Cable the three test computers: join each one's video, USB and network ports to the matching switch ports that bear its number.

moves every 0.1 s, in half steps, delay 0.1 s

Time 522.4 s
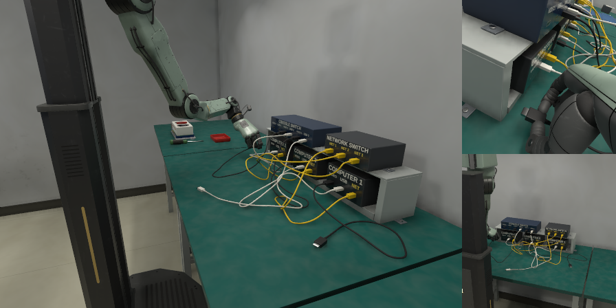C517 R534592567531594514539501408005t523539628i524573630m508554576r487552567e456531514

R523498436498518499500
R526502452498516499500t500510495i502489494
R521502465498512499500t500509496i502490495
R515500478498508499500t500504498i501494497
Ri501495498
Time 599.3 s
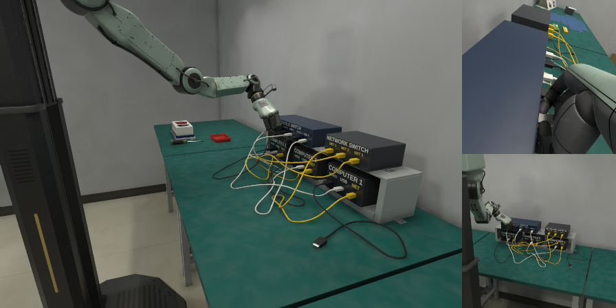C517 R554565541534594504514499401000t514544626i524570630m508554576r487552568e461507513

hold
R510500512500502500500
R510500514500504500500
R509498516502504501500
R509500516502504501500
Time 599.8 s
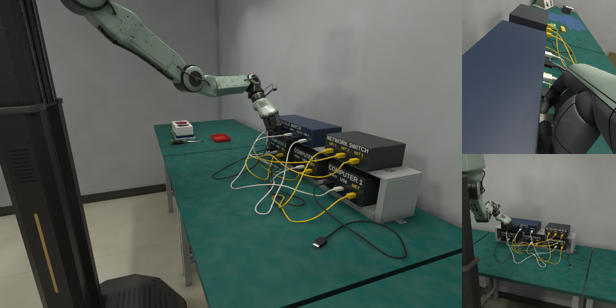C517 R554565541534594504511500401000t514545625i524570630m508554576r487552568e462505514

R511500517
R511500517500502500500
R511498517500502500500
R513498517500502500500
hold
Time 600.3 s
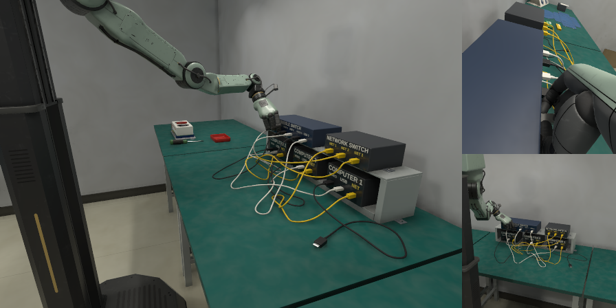C517 R554565541534594502507500400000t513545625i524570630m508554576r487552568e464502515

hold
hold
R511500517500490500500
R510500514500484500500
R510500514500482500500
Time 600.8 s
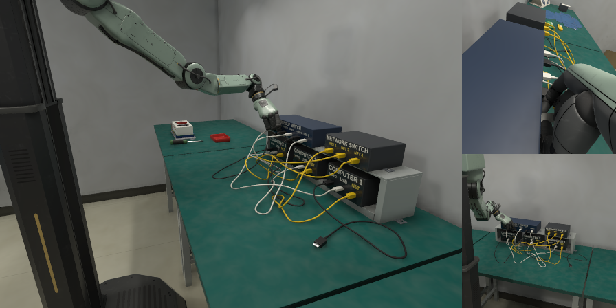C517 R554565541534594504510500401000t513545625i524570631m508554576r487552568e464503515

R510500514500482500500
R508500514500482500500
R507500515500484500500
R509500516500490500500
R509500516501494498500
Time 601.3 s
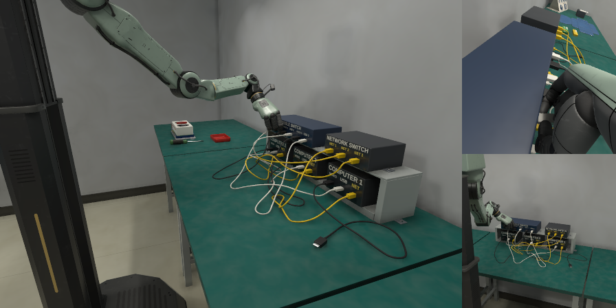C517 R554565541533594508523500403000t513545625i524570631m508554576r487552568e459511510

hold
R509500516500496500500
hold
hold
R504500512500508500500t511519491i505476486m500500499
R499500508500520500500t511515493i504479488
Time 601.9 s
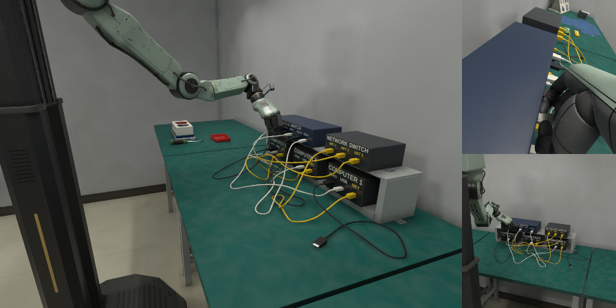C517 R554565541534594508523500403000t513545625i524570631m508554576r487552568e459511510

R495500507500520500500t511514494i504481490
R492498504500516500500t510513495i503482491
R487498500500510500500t509512495i503483491
R480498497i503484492
R471498492498498499500t506513494
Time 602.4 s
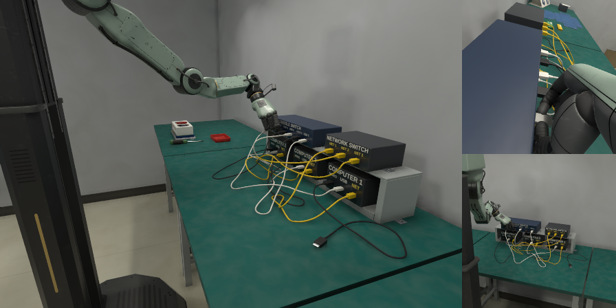C517 R552565541535594503509500400001t518542628i524569632m508554575r487552568e461507513

R469498491499494497500i503485492
R481500493501494498500t505513495i503486492
Rt505512495
hold
R502500501
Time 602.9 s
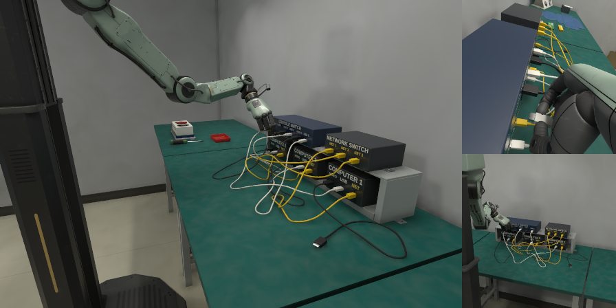C517 R547565539536593504512500401001t519541628i525569632m508554575r487552568e455515509

hold
hold
R481498495500494500500
R459498489499486502500
R443500486499480502500
